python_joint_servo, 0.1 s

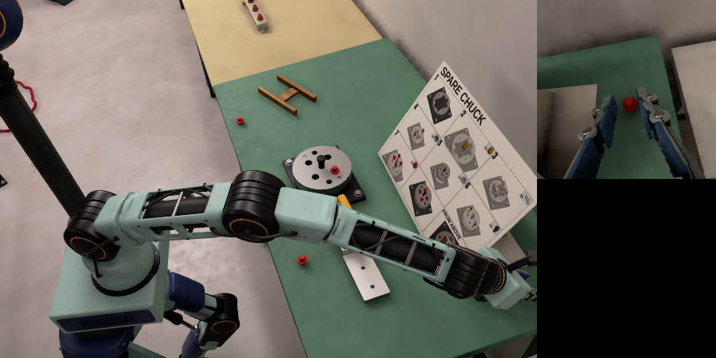R joints 19 63 5 53 39 34 116, 850 -128 63, 65 23 -72, 33 -94 -1, 30. Torso joints 329. Base. Camera 416 -611 1015, -5 66 -75, 99 -6 -12
arm.servo_j([0.329, 1.101, 0.081, 0.921, 0.684, 0.599, 2.018])
arm.gripper.move(0.030)
torso.move(0.329)
base.move(0.000, 0.000, 0.000)

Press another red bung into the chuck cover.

arm.servo_j([0.307, 1.165, 0.065, 0.838, 0.678, 0.606, 2.044])
arm.gripper.move(0.029)
